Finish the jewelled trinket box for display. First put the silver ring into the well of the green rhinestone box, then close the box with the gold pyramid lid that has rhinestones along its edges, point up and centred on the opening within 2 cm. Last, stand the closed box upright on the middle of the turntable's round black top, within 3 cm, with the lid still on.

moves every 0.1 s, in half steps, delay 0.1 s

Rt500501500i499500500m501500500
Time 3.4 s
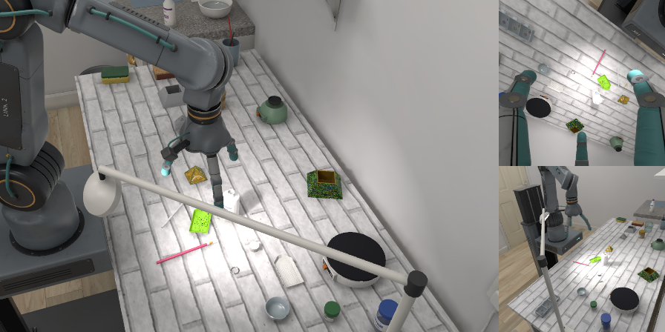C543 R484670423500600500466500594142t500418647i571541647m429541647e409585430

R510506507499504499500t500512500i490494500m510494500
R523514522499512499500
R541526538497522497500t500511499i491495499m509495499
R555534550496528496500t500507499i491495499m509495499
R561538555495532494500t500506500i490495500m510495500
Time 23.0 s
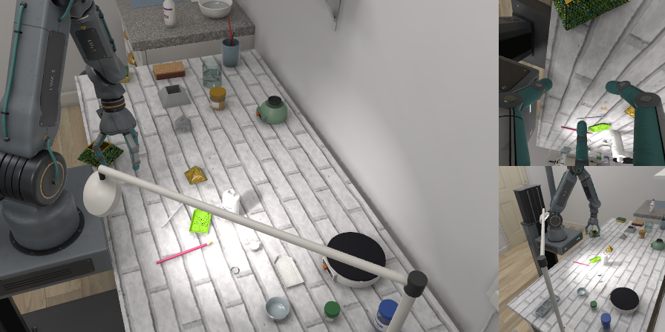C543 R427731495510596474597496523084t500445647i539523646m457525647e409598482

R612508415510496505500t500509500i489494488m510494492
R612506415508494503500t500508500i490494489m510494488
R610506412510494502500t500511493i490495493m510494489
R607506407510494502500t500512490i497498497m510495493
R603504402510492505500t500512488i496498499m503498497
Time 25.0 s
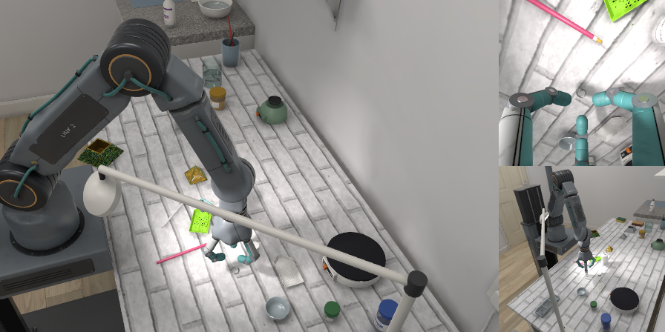C543 R498738424500600500591500541035t500475633i522513632m478513632e456608428

R509514489500498500500
hold
hold
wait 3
R497498500
hold
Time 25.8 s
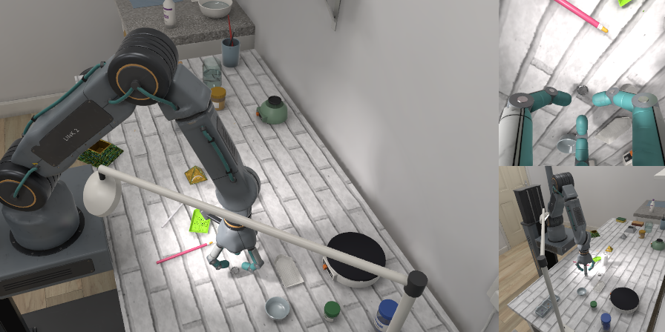C543 R500741422500600500591500542035t500475633i522513632m478513632e459611426

hold
R499500501
hold
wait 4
R499516501
R500532503
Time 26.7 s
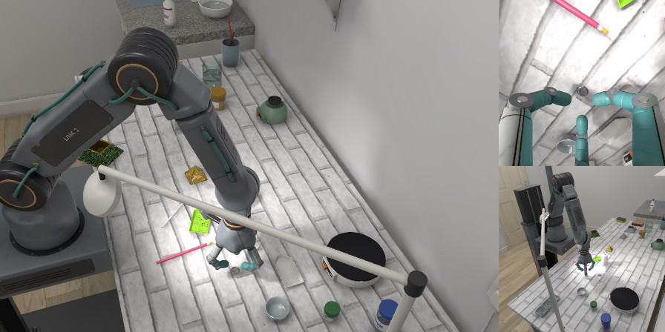C543 R499741423500600500591500542035t500475633i522513632m478513632e459611426

R500546503
R501546504501500499500
R500540503
R499530501
hold
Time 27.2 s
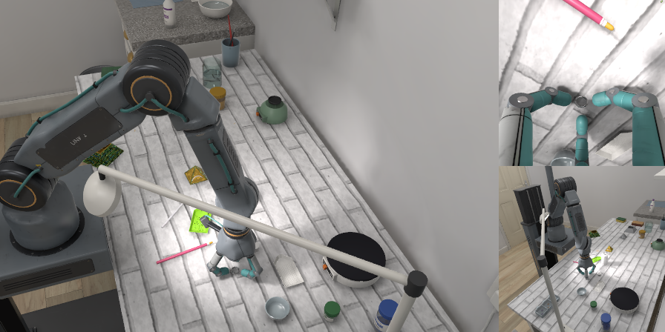C543 R499750423500600500591500542035t500475633i522513632m478513632e464616426

hold
R500502500
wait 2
Rt500505501i496498501m504498501
hold
R500500500
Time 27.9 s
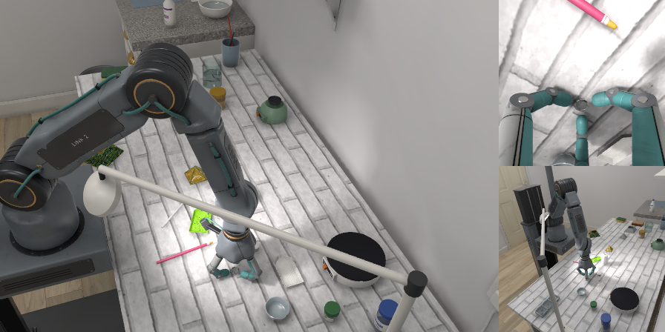C543 R499751423500600500591500542029t500478632i519511632m480512632e465618426

Rt500503500i496497500m504497500
Rt500503500i496497500m504497500
Ri496497500m504497500
Rt500503500i496498500m504498500
Rt500503500i496498500m504498500
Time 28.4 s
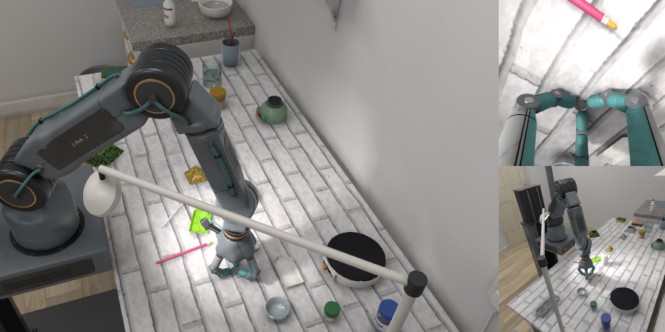C543 R500751423500600501591500542017t500483632i514508632m486508632e465618426

Rt500504500i496498500m504498500
Rt500500499i499500499m501500499
Rt500501498i496498497m504498497
Rt500502498
hold
R497498500i495498497m505497497
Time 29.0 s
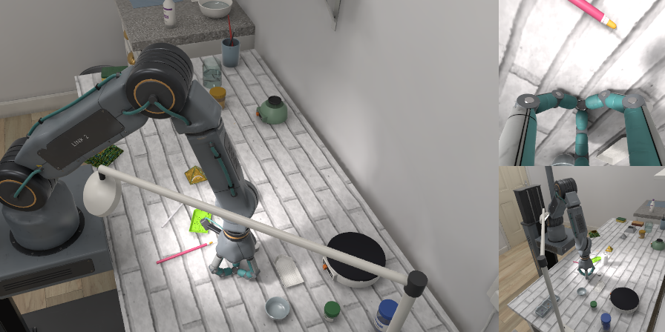C543 R500751423500600501591500542015t500483632i513507632m487508632e465618426

hold
Rt500504498i494497496m506496496
Ri493497496m507496496
hold
hold
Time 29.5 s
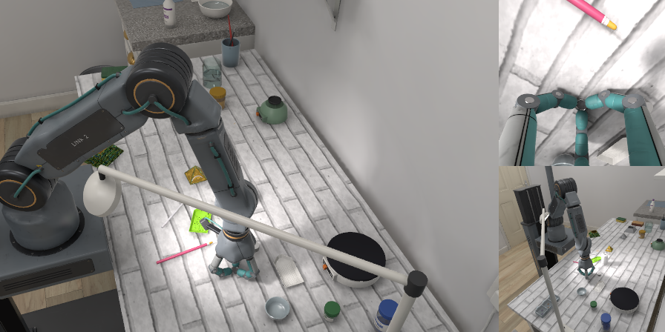C543 R499751423500600501591500542015t500483632i513507632m487507632e465618426

R499482501
R494466505
R484444518500502500500
R470434533500506500500
R448442559500512500500
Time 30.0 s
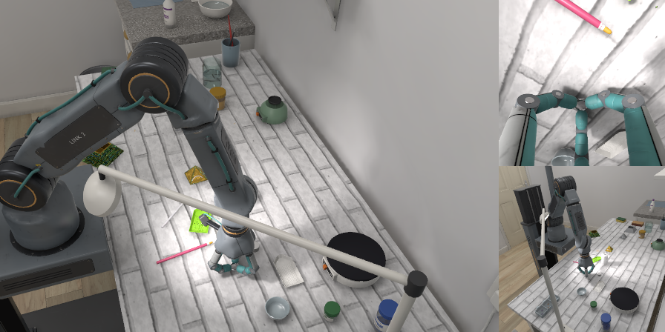C543 R498745425500600501591500542015t500483632i513507632m487507632e460612428

R429458579500516500500
R414474596500520500500
R410482600500522500500
R407486602500522500500
R407488602501520501500
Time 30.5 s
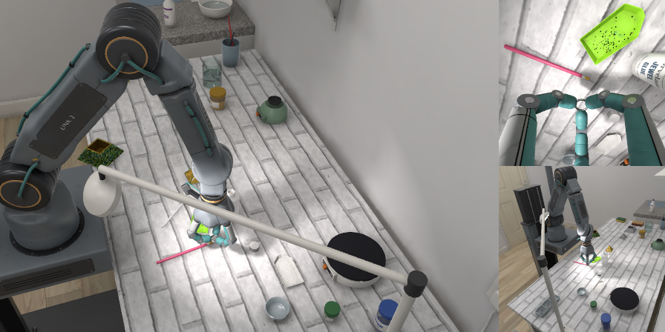C543 R485738440501600500595499532015t500483632i513507632m487507632e451604437

R407490602501520501500
R407490602501522501500
R407488602501522501500
R408488604501522501500
R407488602501522501500
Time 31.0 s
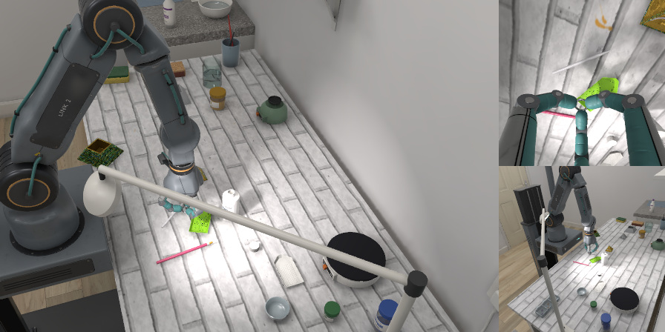C543 R465736461501600500599499517015t500483632i513507632m487507632e441599452

R405488601501522501500
R403488598501522501500
R401488596501522501500
R400486595501522501500
R399486594501522501500
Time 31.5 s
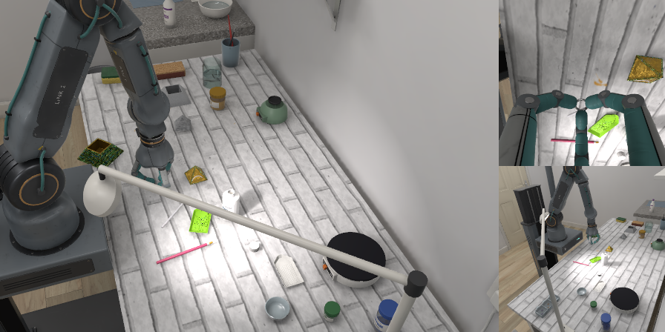C543 R443734483501600499600499500015t500483632i513507632m487507632e424596468

R397486592501522501500
R397486592501522501500
R397486592501522501500
R399486594501522501500
R402486588501520501500
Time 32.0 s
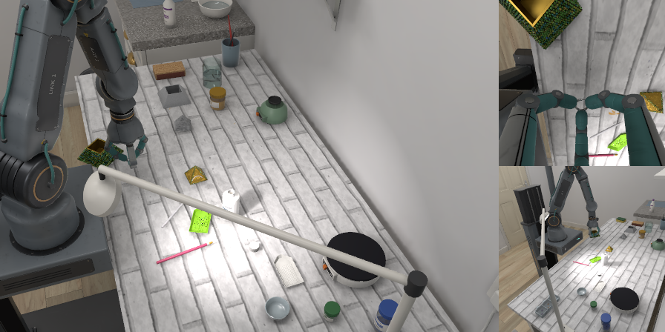C543 R422731502501600499599499484015t500483632i513507632m487507632e408595476

R409488584501520501500
R418490573501518501500
R428494566501516501500
R437502555501514501500
R449508547501510501500
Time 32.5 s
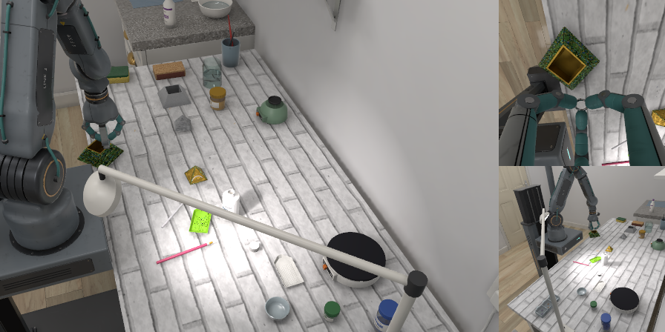C543 R405729517501600499596499472015t500483632i513507632m487507632e399597481

R460512534501508501500
R474514524501506501500
R484510515
hold
hold
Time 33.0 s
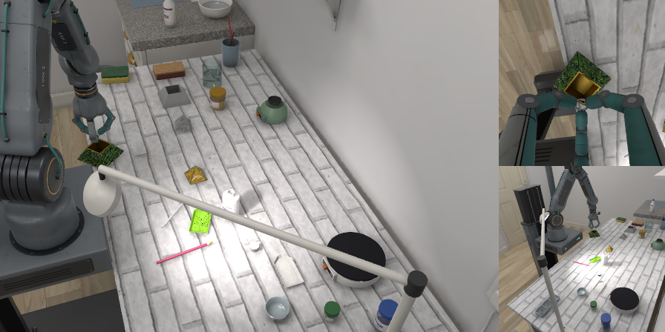C543 R397732524500600499594500467015t500483632i513507632m487507632e394600487

hold
hold
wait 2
R503498494
hold
hold
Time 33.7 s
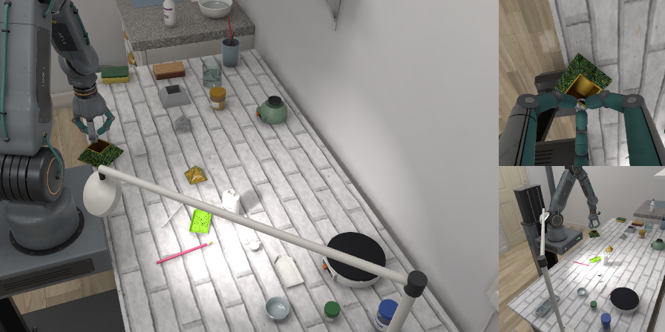C543 R396732524500600500594500466015t500483632i513507632m487507632e394600487

hold
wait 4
R503514500
R504530502
R504542502
R504542502501502499500
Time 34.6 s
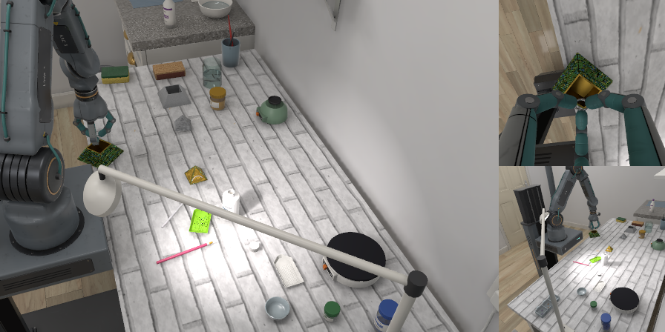C543 R397735524500600500594500467015t500483632i513507632m487507632e394601489

R503536500
R501528499
R501518499
hold
hold
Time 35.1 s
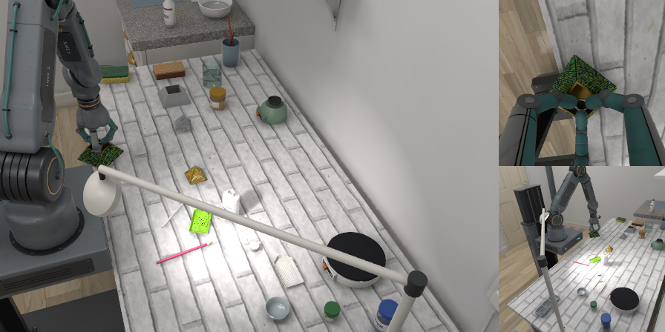C543 R397742525501600500594499466015t500483632i513507632m487507632e395606495

hold
hold
Rt500502499i497499499m503498498
Rt500501500i499500500m501500500
Rt500498500i502501500m498501500
Rt500495500i504502500m496502500
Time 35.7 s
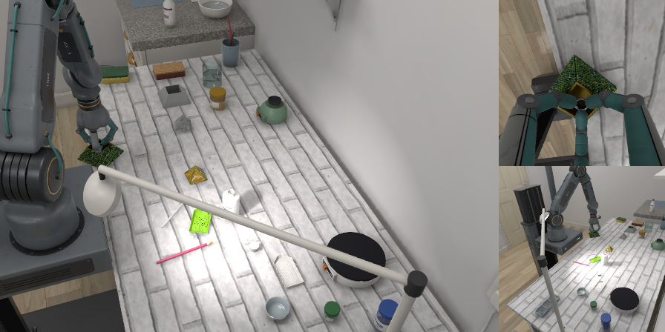C543 R397742525501600500594499466015t500483632i513507632m487507632e395606495

Rt500494500i507504500m494504500
hold
hold
hold
hold
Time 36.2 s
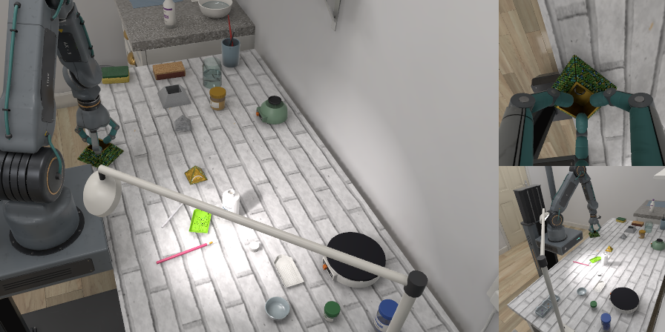C543 R397742525501600500594499466029t500477632i520511632m481511632e395606495

Ri500501500
R499490499
R499476499
R499460499500500503500
R500450497
R501454499
hold
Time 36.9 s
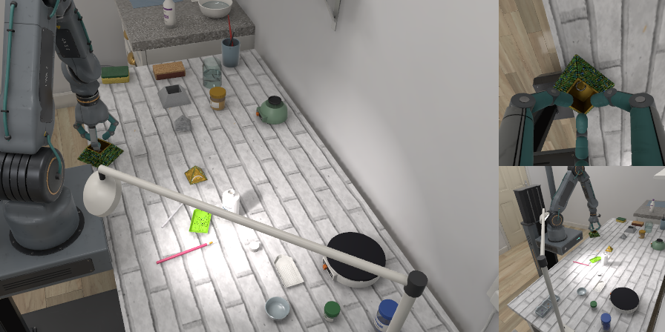C543 R397737525500600500594500466029t500477632i520511632m481511632e395603491

R501486499500498500500
hold
hold
hold
R522498491t500490501i510506503m489506503
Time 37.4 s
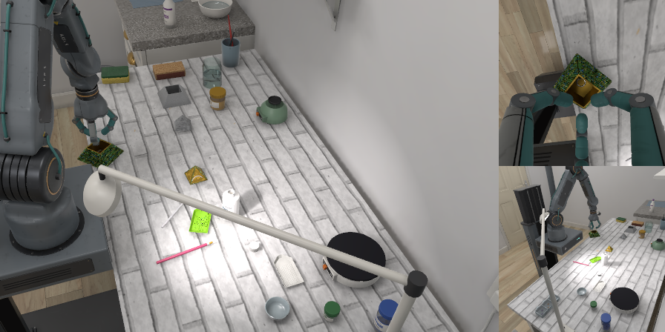C543 R397733525500600500594500466029t500477632i520511632m481511632e395601488

R545498483t500487506i513507507m487508507
R575496475t500487506
R596494469
R613494464m498501501
R623494460t500498501
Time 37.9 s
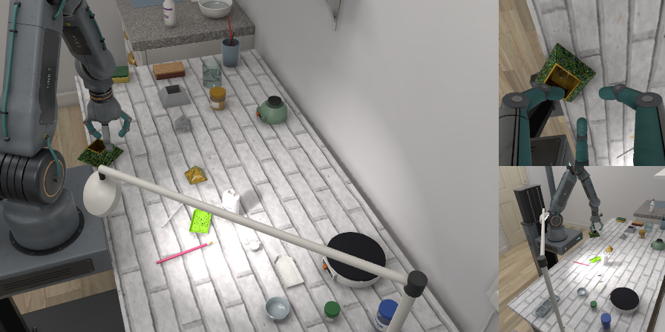C543 R409733521499600500594501466058t500463638i532518639m468519639e401600486

R628494456499502499500t500499501
R631494456t500501500
R631494456t500501500
R629496457
R622496458
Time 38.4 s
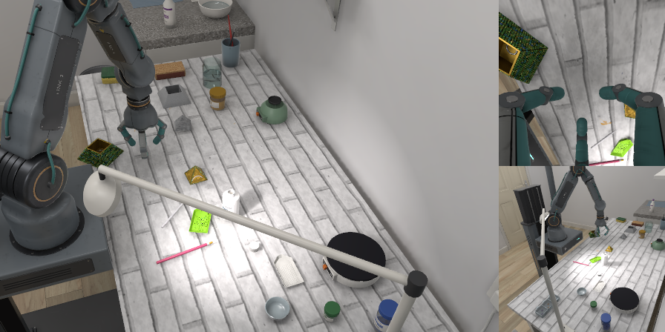C543 R438732512499600500594501466058t500463639i532518639m468519639e419600479

R616496461
R603496465
R593498468
R578504472
R566510477
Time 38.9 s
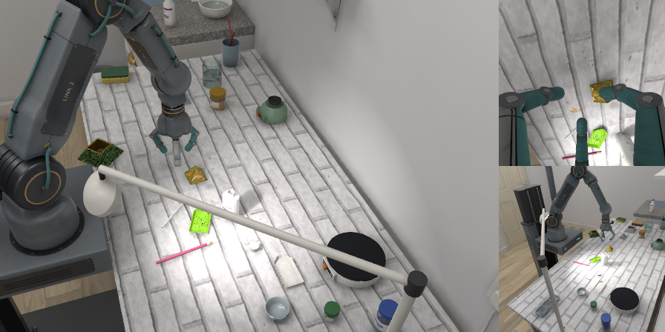C543 R458732506499600500594501466058t500463639i532518639m468519639e429602475

R552514482
R539514486
R524510491
hold
hold
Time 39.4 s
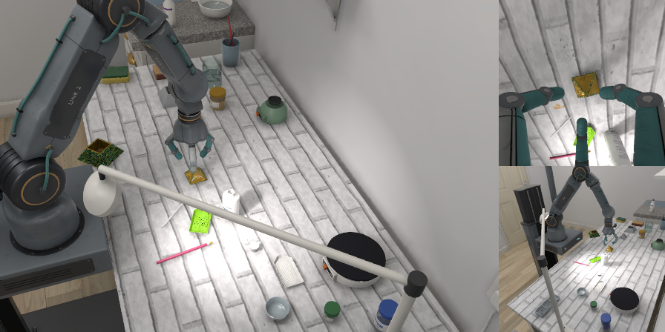C543 R467734503499600500594500466058t500463639i532518639m468519639e436605474

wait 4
R499498499
hold
hold
R499498499
hold
hold
R501516501
R503534503
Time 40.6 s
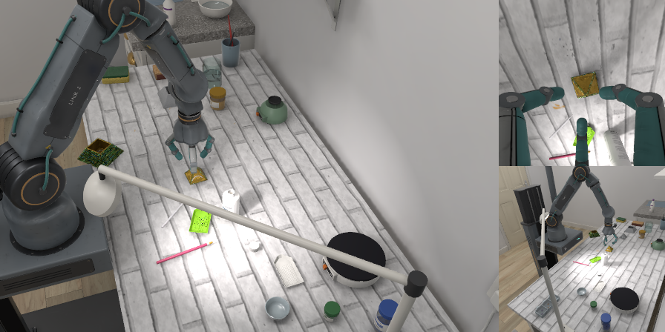C543 R467735503500600500594500466058t500463639i532518639m468519639e437606475

R506552503501500499500
R506558503
R504554502
R503548500
R500538500
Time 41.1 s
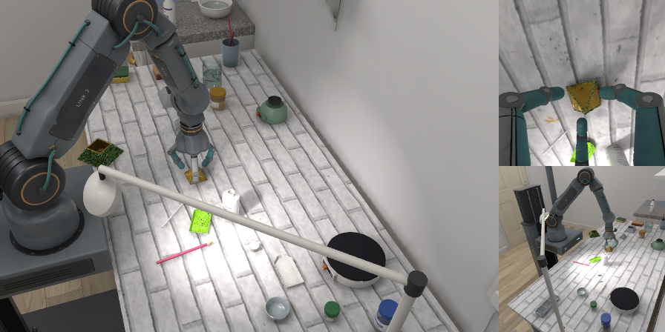C543 R468745504500600500594500466058t500463639i532518639m468519639e441611479

R500528500
R500516500
hold
Rt500499500
hold
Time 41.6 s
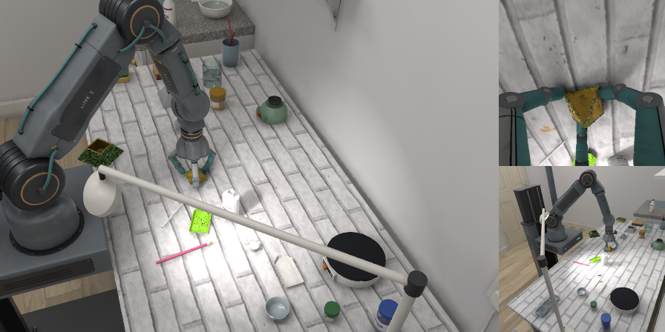C543 R468749504500600500594500466059t500463639i532518639m468519639e444615481

Ri500501500
hold
Rt500504497i496498494m504498494
Rt500505494
Ri496498495m504498495
R500498497t500503500i498499501m502498501
Rt500501503i496498501m505497501
R499498499
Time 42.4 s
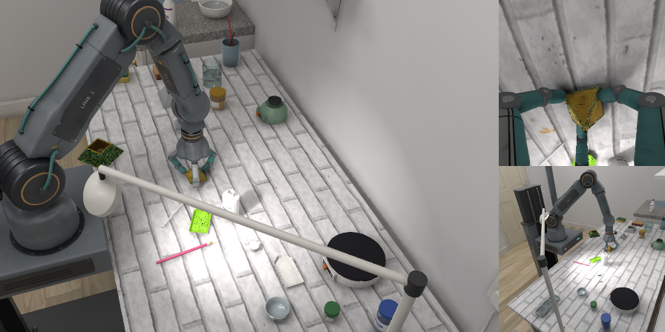C543 R468750504500600500594500466053t500466634i529517634m470517634e444615482

R499502499t500503500i494497498m506497498
hold
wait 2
R499484499
R494466500500498500500
R481444503500494500500
